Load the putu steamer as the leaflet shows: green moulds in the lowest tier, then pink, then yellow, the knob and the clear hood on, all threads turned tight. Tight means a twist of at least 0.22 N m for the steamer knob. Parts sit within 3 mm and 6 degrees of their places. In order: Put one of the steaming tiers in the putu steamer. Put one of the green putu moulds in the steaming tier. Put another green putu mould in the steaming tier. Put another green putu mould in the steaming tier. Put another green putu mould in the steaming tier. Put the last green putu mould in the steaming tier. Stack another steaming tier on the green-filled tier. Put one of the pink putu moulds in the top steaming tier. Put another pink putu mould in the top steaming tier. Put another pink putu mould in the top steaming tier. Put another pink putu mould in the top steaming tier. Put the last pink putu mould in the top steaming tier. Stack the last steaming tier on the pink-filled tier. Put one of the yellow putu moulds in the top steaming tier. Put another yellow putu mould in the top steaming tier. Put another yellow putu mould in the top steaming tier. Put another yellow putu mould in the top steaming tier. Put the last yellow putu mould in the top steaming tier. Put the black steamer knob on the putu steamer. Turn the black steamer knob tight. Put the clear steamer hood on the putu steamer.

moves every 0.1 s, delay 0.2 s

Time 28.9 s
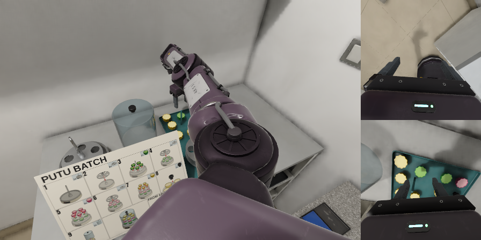C544 R502651431500600500574500568061e510564356 L365669222500600500540500592110e445621195 E434545

R501517497e497521499 L501518499e498519500
R501518497e497521499 L501518499e498519500
R501514497e498518500 L500515499e498518502
R501507497e499512500 L500508499e498514503
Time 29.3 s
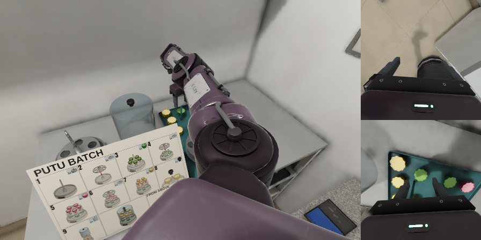C544 R502651431500600500574500568061e510565356 L365669223500600500540500592110e445622195 E434545

hold
R501498496 L501499499
hold
hold
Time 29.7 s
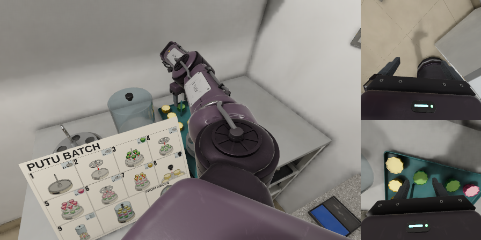C544 R502649431500600500574500568061e510562356 L365666222500600500540500592110e445621196 E434545

R501501497
R500507496
R500514496
R501517496500501500500
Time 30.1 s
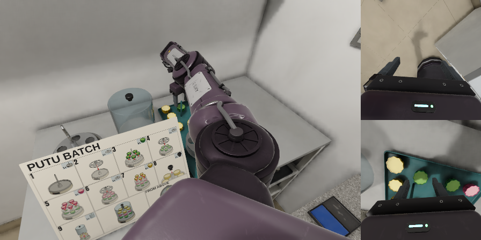C544 R502649431500600500574500568061e510563357 L365667222500600500540500592110e445621196 E434545

R500515497
R500508497
hold
R501499497
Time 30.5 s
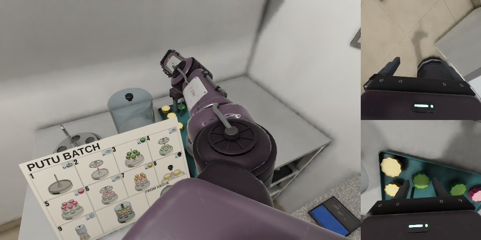C544 R502657431500600500574500567061e509567356 L365667222500600500540500592110e445621196 E434545

R501499497500500500480
hold
hold
hold
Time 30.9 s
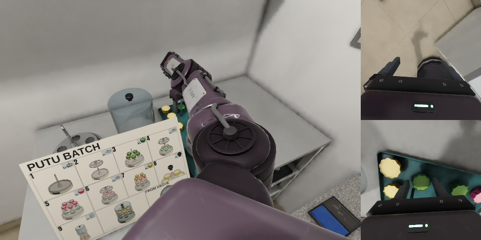C544 R502657431500600500574500567061e509568356 L365667222500600500540500592110e445621196 E434545

hold
hold
R501498497
R501498497500500500494
hold
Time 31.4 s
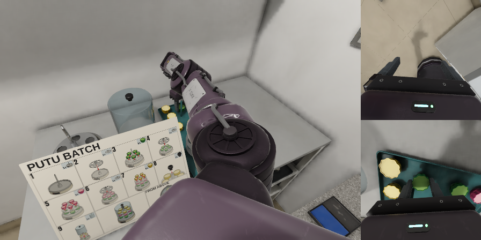C544 R502658431500600500574500567045e509568356 L365667222500600500540500592110e445621196 E434545

hold
hold
R501496497 L501497499
R501491497e499494500 L501492499e497491500
R501483497e499486499 L501484499e497482499
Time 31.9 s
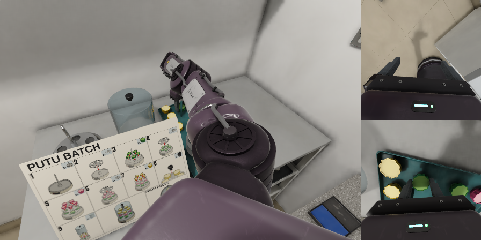C544 R502657431500600500574500567045e509568355 L365667222500600500540500592110e445621196 E434545

R501476496e499480500 L500478498e497478499
R501498496e498501499 L501499498e497497498
Re497513499 Le497508499
hold
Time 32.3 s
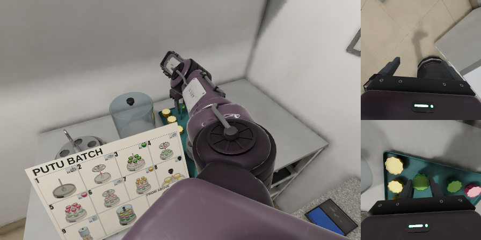C544 R502657431500600500574500567045e509568356 L364666223500600500540500592110e445621197 E434545

hold
hold
L500500498
L495503496502500503500
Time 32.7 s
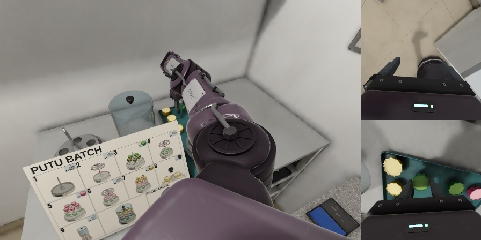C544 R502657431500600500574500567045e509568355 L365666222500600500540500592110e445621197 E434545

L490507493503500505500
L489508492503500506500
L489507493503500506500
L494504495
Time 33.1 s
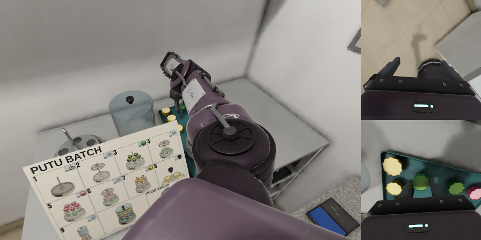C544 R502657431500600500574500567045e509568355 L362669221495600502540500592110e445621194 E434545

L499501498
L500499499500500501500
hold
hold
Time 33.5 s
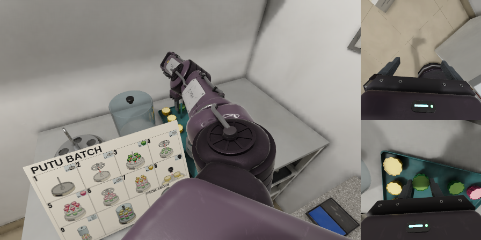C544 R502657431500600500574500567045e509568356 L359670220491599504540500592110e444622189 E434545

L501499499
hold
L501499499
L501498498
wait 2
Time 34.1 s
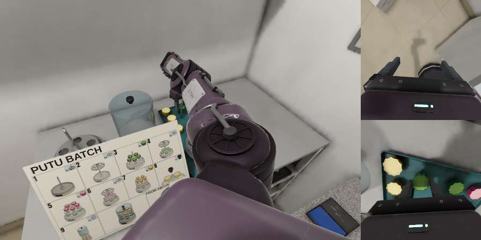C544 R502657431500600500574500567045e509568356 L359670220490599504540500592110e444622189 E434545

L501500499
hold
R501496497 L501497499
R501490497e499493500 L501491499e497491500
R501482497e498485499 L500483499e497482499
R501476497e498480500 L500477498e498478500
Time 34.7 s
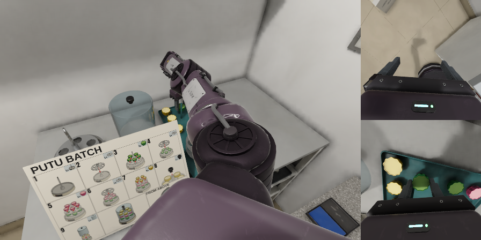C544 R502657431500600500574500567045e509568356 L359669219490599504540500592110e445622189 E434545

R501472496e499478500 L501474498e498478503
R501475496e499479500 L501477499e497479502
R500479497e498482499 L501480499e497479500
R501480497e497483499 L501480499e498480499
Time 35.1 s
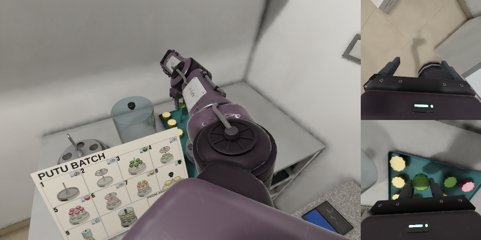C544 R502655431500600500574500567045e509568356 L359668219490599504540500592110e445623190 E434545

R501479497e498482499 L500480499e498479499
R501482496e498483499 L501483499e497479497
R501488496e497489498 L501489498e497482495
hold
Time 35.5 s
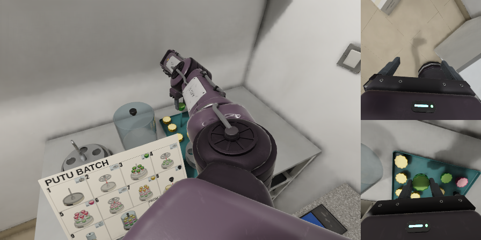C544 R502656431500600500574500567045e509568356 L359668219490599504540500592110e445623190 E434545

R500498497
hold
hold
hold
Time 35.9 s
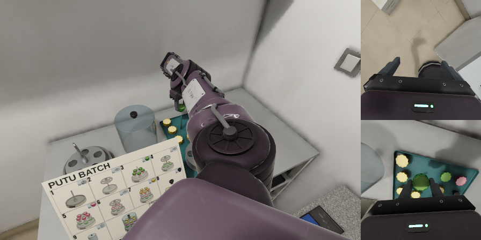C544 R502657431500600500574500567045e509568356 L359670219491599504540500592110e444622189 E434545

R500488496
R497477495 L501499499
R489466493
R482459490
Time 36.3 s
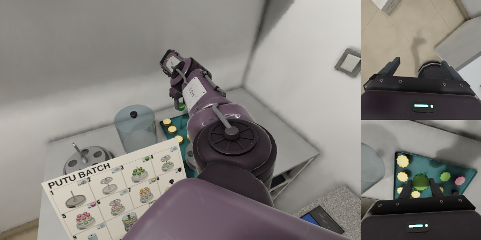C544 R501654431500600500574500567045e509566356 L359670219490599504540500592110e445622189 E434545

R475457486
R470459482
R467462479
R465467476
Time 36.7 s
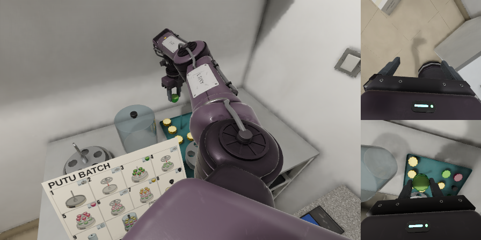C544 R492637428500600500574500567045e512556357 L359670219490599504540500592110e445622189 E434545

R464473471
R464479467
R464486463
R464492461e497490498
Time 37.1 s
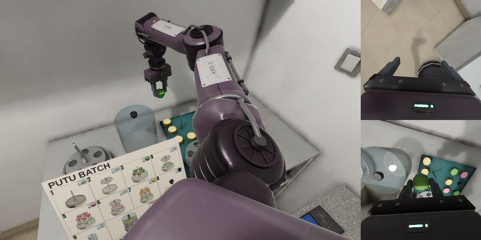C544 R475624417500600500574500567045e517546357 L359670219490599504540500592110e445622189 E434545

R466498460e493494499
R465502460e489497499
R465505460500501501500e487498499
R466507460
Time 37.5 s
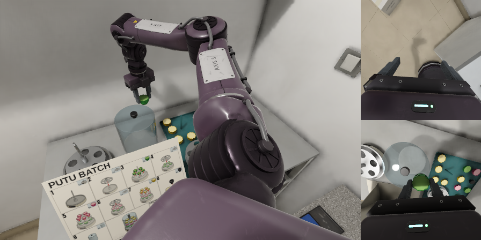C544 R459622401501600500574499567045e518542357 L359670220490599504540500592110e445622189 E434545

R466508460
R466510461500501500500
R465511462
R465512462500501501500
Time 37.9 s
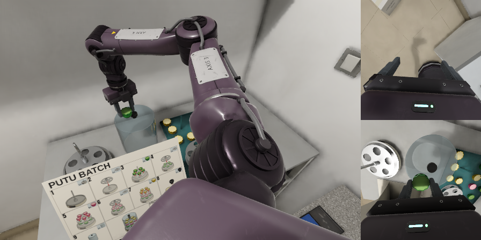C544 R444625383500600500575500566045e512541356 L359670220490599504540500592110e445622189 E434545

R465513462500502501500
R466514463
R465515465500502500500e462504487
R465517466500502500500e460506484
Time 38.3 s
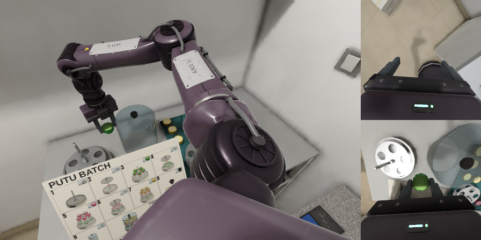C544 R428632367500600500577500564045e500543354 L360670220490599504540500592110e445622189 E434545

R464519467500502501500e459510481
R464521469500502501500
R465524472500502500500
R467529475500502500500
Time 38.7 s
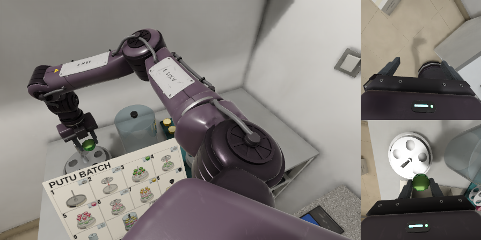C544 R411640353500600500579500562045e484546348 L360670220490599504540500592110e445622190 E434545

R473535481500502501500
R481538487501502501500
R491531494501502501500
R499521499
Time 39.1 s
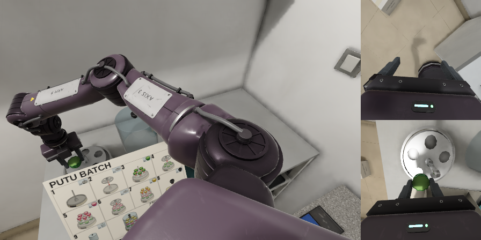C544 R398655343501600500581500559045e468555336 L360670220490599504540500592110e446622190 E434545

R502510501
hold
hold
hold
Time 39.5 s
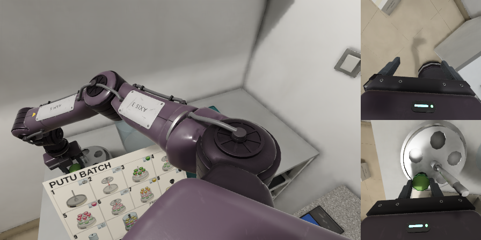C544 R396664342500600500581500558045e464562331 L360670220490599504540500592110e446622190 E434545

hold
hold
hold
R503499501
hold
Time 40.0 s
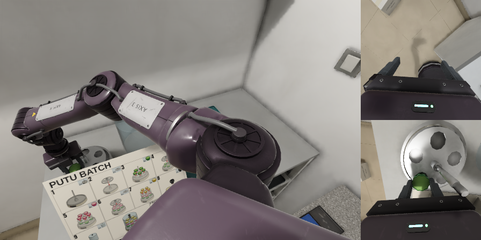C544 R396664342500600500581500558045e464562331 L360670220490599504540500592110e446622190 E434545

hold
R503504499500499500500
R503510498
R503512498500499500500
